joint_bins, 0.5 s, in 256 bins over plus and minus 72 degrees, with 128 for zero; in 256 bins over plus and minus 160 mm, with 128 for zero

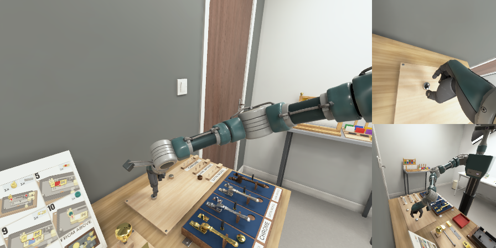R joints 63 21 -84 67 30 -77 95, 669 -112 46, 0 0 -100, 78 -63 0, 22, tips 15 21 125, 15 73 126, 6 43 74, -10 40 66, -21 39 59. Torso joints 835. Base. Camera 302 313 484, 45 -84 -30, -88 -48 1

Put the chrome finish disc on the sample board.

126 127 128 125 127 130 128 60 128 128 128 128 128 128 128 128 128 128 128 128 128 128 128 128 128 128 128
